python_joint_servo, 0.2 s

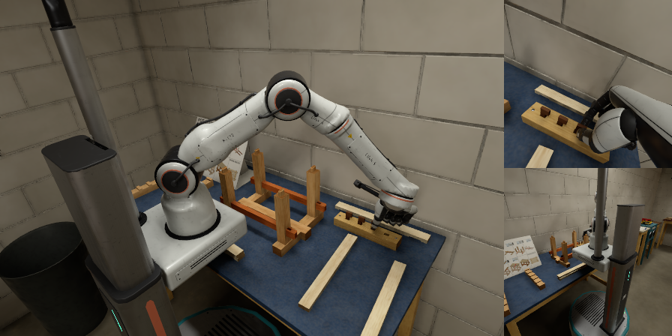R joints 50 52 89 -105 -49 99, 572 -369 65, -1 26 -97, 100 1 0, 0, tips 30 58 176, 31 81 176, 8 50 103, -13 47 96, -28 47 88. Torso joints 588. Base. Camera -316 -684 804, 61 64 -47, 68 -72 -10
arm.servo_j([0.877, 0.907, 1.549, -1.837, -0.862, 1.720])
arm.gripper.move(0.000)
arm.move_thumb(0.030, 0.058, 0.176)
arm.move_index(0.031, 0.081, 0.176)
arm.move_middle(0.008, 0.050, 0.103)
arm.move_ring(-0.013, 0.047, 0.096)
arm.move_little(-0.028, 0.047, 0.088)
torso.move(0.588)
base.move(0.000, 0.000, 0.000)

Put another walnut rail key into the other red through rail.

arm.servo_j([0.877, 0.891, 1.554, -1.845, -0.868, 1.735])
arm.move_thumb(0.034, 0.084, 0.164)
arm.move_index(0.030, 0.066, 0.170)
arm.move_middle(0.008, 0.051, 0.103)
arm.move_ring(-0.014, 0.047, 0.095)
arm.move_little(-0.027, 0.048, 0.088)
